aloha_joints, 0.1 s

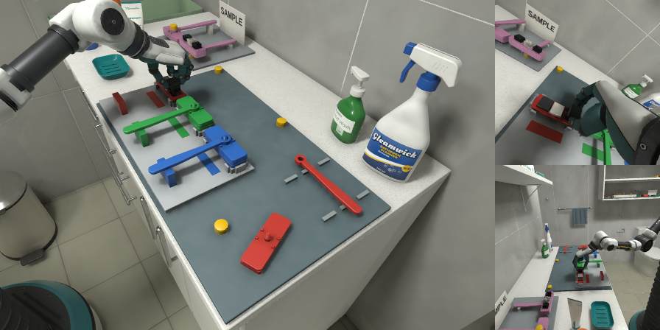R joints 37 7 70 -9 -64 31, 656 -326 82, 18 5 -98, 86 -49 13, 23, tips 15 29 124, 23 66 125, 7 67 125, -10 43 56, -22 42 51. Torso joints 449. Base. Camera 131 -788 485, 63 30 -71, 46 -89 4
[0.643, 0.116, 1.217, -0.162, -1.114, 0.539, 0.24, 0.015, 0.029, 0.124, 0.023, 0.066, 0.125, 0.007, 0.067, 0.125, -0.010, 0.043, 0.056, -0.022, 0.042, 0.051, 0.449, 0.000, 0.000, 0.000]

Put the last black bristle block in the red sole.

[0.641, 0.111, 1.195, -0.178, -1.093, 0.556, 0.09, 0.018, 0.059, 0.112, 0.021, 0.049, 0.119, 0.006, 0.052, 0.118, -0.010, 0.042, 0.057, -0.021, 0.041, 0.051, 0.449, 0.000, 0.000, 0.000]
